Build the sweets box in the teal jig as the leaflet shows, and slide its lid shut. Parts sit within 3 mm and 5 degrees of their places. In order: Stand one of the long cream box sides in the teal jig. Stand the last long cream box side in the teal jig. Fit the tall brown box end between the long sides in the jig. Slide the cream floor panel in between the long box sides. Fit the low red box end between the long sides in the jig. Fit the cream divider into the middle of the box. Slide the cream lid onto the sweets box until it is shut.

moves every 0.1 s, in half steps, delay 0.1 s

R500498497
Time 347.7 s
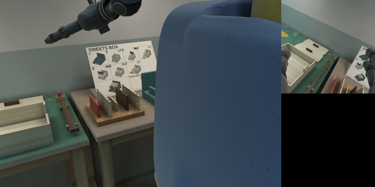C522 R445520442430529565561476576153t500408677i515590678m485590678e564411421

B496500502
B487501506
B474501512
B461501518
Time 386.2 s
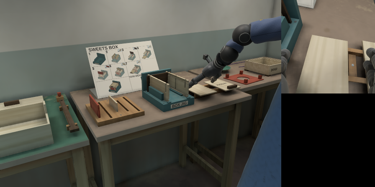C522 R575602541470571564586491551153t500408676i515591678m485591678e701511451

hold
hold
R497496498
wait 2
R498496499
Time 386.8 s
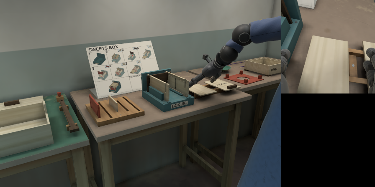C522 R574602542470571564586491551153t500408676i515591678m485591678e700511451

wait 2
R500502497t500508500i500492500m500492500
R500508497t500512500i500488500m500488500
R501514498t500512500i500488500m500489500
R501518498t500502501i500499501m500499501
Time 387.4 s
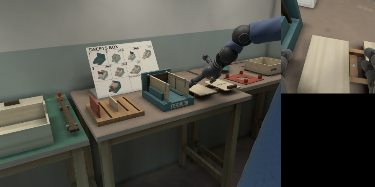C522 R574603542470571564586491551152t500412677i515586678m485586679e700511451

R503520500t500510503i500493502m500493502
R501520498t500500499i500498500m500497500
R501516498t500501499i500498499m500498499
R500512497i500503499m500503499
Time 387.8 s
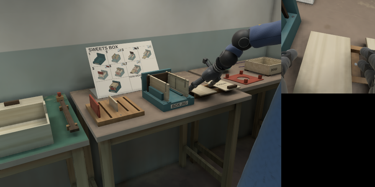C522 R575608542470571564586491551130t500424679i515576680m485576680e700514452

Rt500511502i500493501m500494501
R500500497t500501499i500500499m500500499
Rt500506501i500494501m500495501
Rt500495499i500504499m500503499
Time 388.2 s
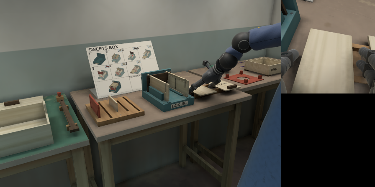C522 R575610542470571564586491551125t500427678i515573679m485574679e700515452

Rt500506500i500505501m500493500
Rt500512501i500503501m500485501
Ri500502501
Rt500512500i500504500m500486500
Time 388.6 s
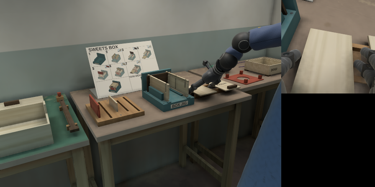C522 R575610542470571564586491551117t500433678i515578680m485566679e700515452

Rt500511500m500487500
Rt500512500i500505500m500484500
Ri500505499
Rt500510500i500505499
Ri500506499
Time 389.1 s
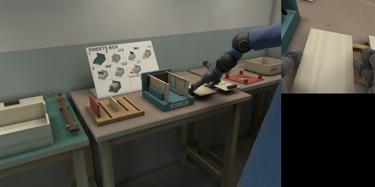C522 R575610542470571564586491551115t500436678i515584679m485564679e700515452

hold
hold
hold
R500486497
R500476497
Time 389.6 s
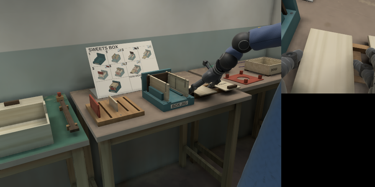C522 R575610542470571564586491551118t500436678i515590678m485564679e700515452

R500472497
R498474499
R498482499
R498490499500500500500
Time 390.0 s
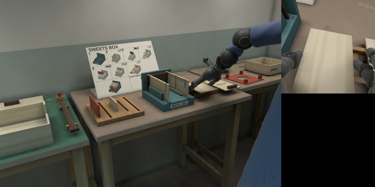C522 R575606542470571564586491551118t500436678i515590678m485564679e701513451

hold
R500496497
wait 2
R504494478
R512494457e526502482
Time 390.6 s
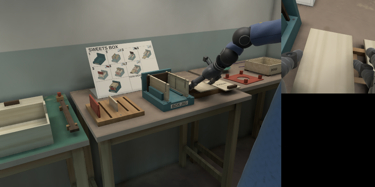C522 R575605542470571564586491551118t500436678i515590678m485564679e701513451

R519492437e536506475
R520490425e541510471
R523488418e544510468
R525490412e546510464
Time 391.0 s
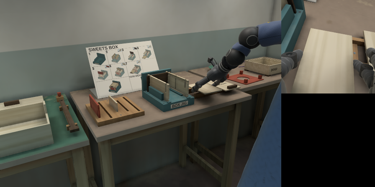C522 R579604531469571564586491551118t500436678i515590678m485564679e707514446

R527492406
R526492405498500499500
R516492407
R503492415e516500485
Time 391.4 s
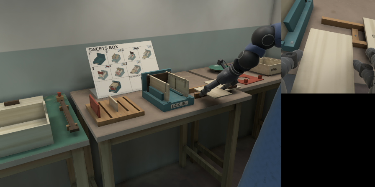C522 R585602512469570564586491551118t500436678i515590678m485564679e717516439

R484496424e495494504
R467498431e472496524
R444502438e443488547
R427502444e418470561
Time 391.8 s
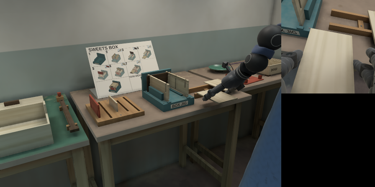C522 R583602496470571564586491551118t500436678i515590678m485564679e715515440

R416502448e395456569
R415502450e384452566
R420504456e386458557
R427504464
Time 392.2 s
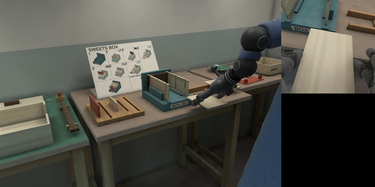C522 R567603485470571564586491551118t500436678i515590678m485564679e693506454

R438502476
R448500489498500499500
R462498501
R472496511
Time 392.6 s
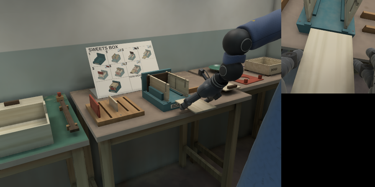C522 R554605480470571563586491551118t500436678i515590678m485564679e673500462

R482496514
R487496510
R494496505
hold
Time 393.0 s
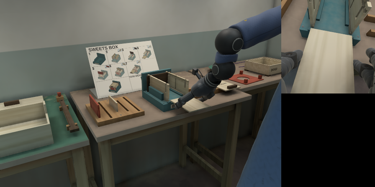C522 R550604483470572563586491551118t500436678i515590678m485564679e669499464

R500498497
hold
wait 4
R501498496
hold
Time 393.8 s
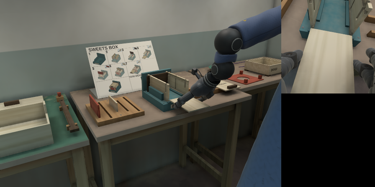C522 R549604484470572563586491551118t500436678i515590678m485564679e669500464

hold
hold
R496496502e508504499
R494496508503498500500e511506498
R494496511e511508498
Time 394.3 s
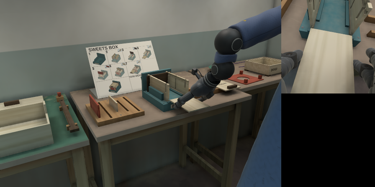C522 R549604484470572563586491551118t500436678i515590678m485564679e669500464

R494498511
R494496508
R494496508
hold
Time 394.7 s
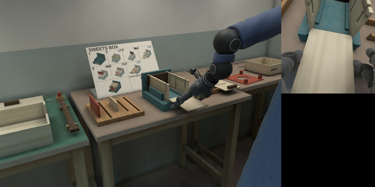C522 R548605487470571564585490551118t500436678i515590678m485564679e669500464

hold
hold
R494496505
R489498514
R486498522
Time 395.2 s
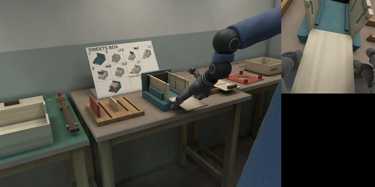C522 R548604487470571564585490551118t500436678i515590678m485564679e669500464

R485496527
R485496527502500501500
R487496525
R489496519
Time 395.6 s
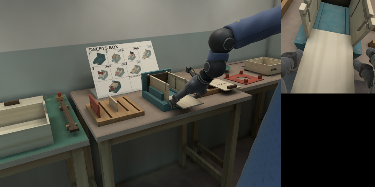C522 R544605494470571564585490551118t500436678i515590678m485564679e669502465

R492496511
R495496504
Re504500498
hold
